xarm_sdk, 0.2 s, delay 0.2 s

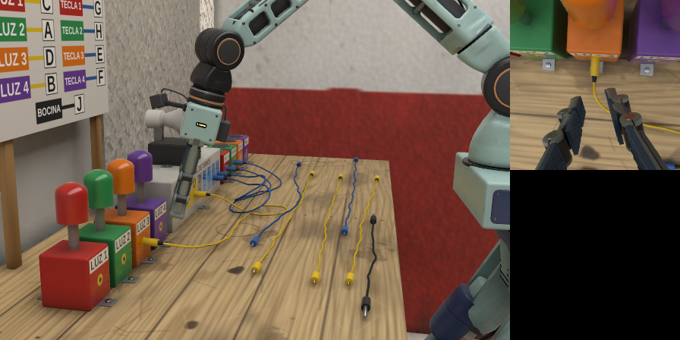R 618 148 912, 25 7 -97, 25 -97 0, 30. Base. Camera 348 1149 1205, 13 -97 -22, -99 -14 1
arm.set_servo_cartesian([617.8, 148.5, 912.5, -179.7, -14.9, 14.4])
arm.set_gripper_position(182)
base.move(0.0, 0.0, 0.0)

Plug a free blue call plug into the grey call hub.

arm.set_servo_cartesian([586.3, 123.0, 918.0, -179.7, -14.8, 31.7])
